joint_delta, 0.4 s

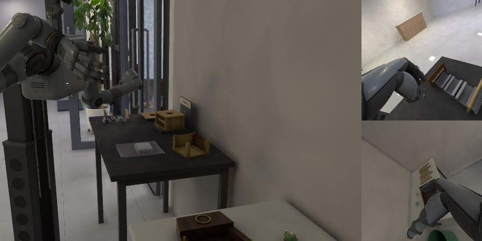R joints -29 55 68 141 -108 77 -59, 409 -372 1351, 86 44 -27, 31 -86 -40, 96, tips 17 -13 122, 29 106 123, 6 107 125, -18 107 121. L joints -8 22 62 86 -26 -112 114, 27 717 974, -8 20 -98, 99 10 -7, 19, tips 17 -29 123, 25 -65 125, 6 -65 124, -14 -65 121. Torso joints 784. Base. Camera 819 -1359 1460, -17 95 -26, 98 18 2

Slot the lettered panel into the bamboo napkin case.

L516610583298512522604501t500500500i500500500m500500500r500500500 B500500500
